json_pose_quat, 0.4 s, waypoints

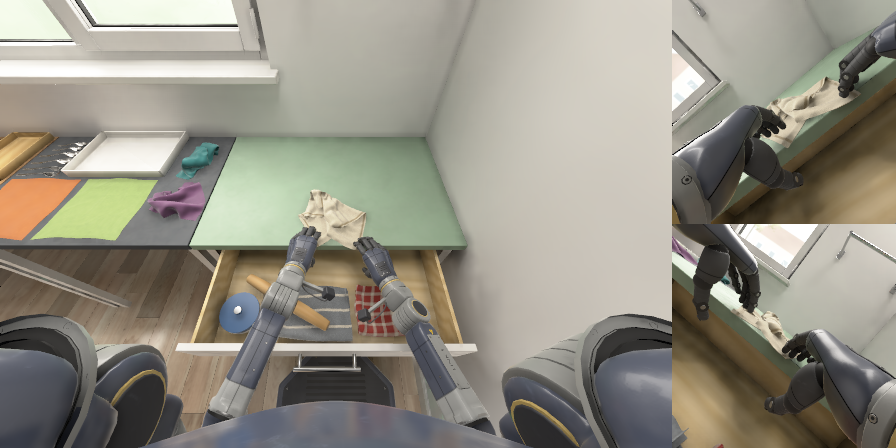R 435 -81 782, 62 25 -75, 69 28 66, 76, tips 15 1 124, 21 92 126, 4 92 125, -13 93 122, -27 92 108. L 453 68 804, 52 -11 -85, -83 17 -53, 75, tips 15 -2 125, 21 -92 126, 4 -92 125, -13 -93 122, -27 -93 108. Base. Head 0 54. Camera 103 0 1426, 58 0 -81, 0 -100 0
{"right": {"position": [0.435, -0.081, 0.782], "rotation": [0.198, 0.522, 0.775, 0.295], "gripper": 0.076, "thumb": [0.015, 0.001, 0.124], "index": [0.021, 0.092, 0.126], "middle": [0.004, 0.092, 0.125], "ring": [-0.013, 0.093, 0.122], "little": [-0.027, 0.092, 0.108]}, "left": {"position": [0.453, 0.068, 0.804], "rotation": [0.175, -0.606, 0.745, -0.215], "gripper": 0.075, "thumb": [0.015, -0.002, 0.125], "index": [0.021, -0.092, 0.126], "middle": [0.004, -0.092, 0.125], "ring": [-0.013, -0.093, 0.122], "little": [-0.027, -0.093, 0.108]}, "base": [0.000, 0.000, 0.000], "head": [0.000, 0.948]}

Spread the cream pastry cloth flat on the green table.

{"right": {"position": [0.435, -0.081, 0.775], "rotation": [0.193, 0.525, 0.778, 0.287], "gripper": 0.061, "index": [0.020, 0.085, 0.126], "middle": [0.004, 0.089, 0.125], "ring": [-0.013, 0.094, 0.122], "little": [-0.028, 0.094, 0.107]}, "left": {"position": [0.454, 0.068, 0.795], "rotation": [0.170, -0.604, 0.749, -0.213], "gripper": 0.076, "index": [0.021, -0.092, 0.125], "middle": [0.004, -0.093, 0.125], "little": [-0.028, -0.094, 0.108]}}
